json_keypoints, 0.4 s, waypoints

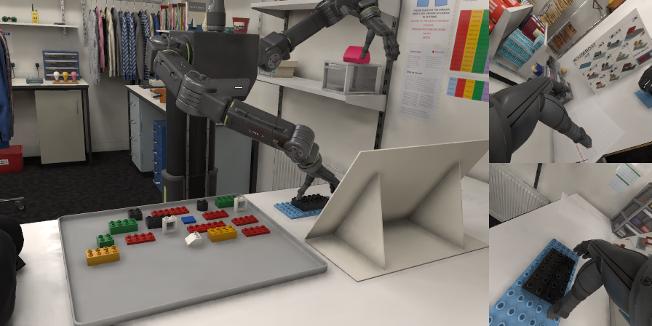R 566 26 46, -15 5 -99, 20 98 2, 81, tips 13 -19 98, 17 98 99, 4 98 100, -10 99 97, -23 94 81. L 499 299 424, 0 0 -100, -100 0 0, 81, tips 13 10 103, 18 -89 104, 3 -89 105, -11 -90 102, -24 -88 86. Base. Camera 1326 -808 471, -76 58 -29, 59 81 5
{"right": {"points": [583.7, 20.0, 164.7, 556.1, -23.7, 45.3, 575.9, 74.9, 47.1], "thumb": [12.7, -19.1, 98.4], "index": [17.3, 97.8, 98.7], "middle": [3.9, 98.2, 100.2], "ring": [-10.2, 98.9, 96.9], "little": [-23.4, 94.2, 81.2]}, "left": {"points": [499.0, 299.6, 543.8, 448.7, 299.4, 423.8, 549.3, 299.5, 423.8], "thumb": [12.6, 10.3, 103.3], "index": [17.8, -89.0, 104.3], "middle": [3.3, -89.5, 105.3], "ring": [-10.6, -90.1, 102.1], "little": [-23.7, -87.9, 85.8]}, "base": [0.0, 0.0, 0.000]}

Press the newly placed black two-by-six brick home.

{"right": {"points": [584.1, 19.8, 169.7, 556.3, -23.9, 50.3, 576.0, 74.8, 52.1], "thumb": [12.7, -18.7, 98.8], "index": [17.8, 97.3, 99.7], "middle": [3.9, 98.6, 100.1], "ring": [-10.2, 98.0, 97.4], "little": [-24.1, 96.1, 80.1]}, "left": {"points": [499.1, 299.7, 543.7, 448.9, 299.4, 423.7, 549.5, 299.6, 423.7]}}
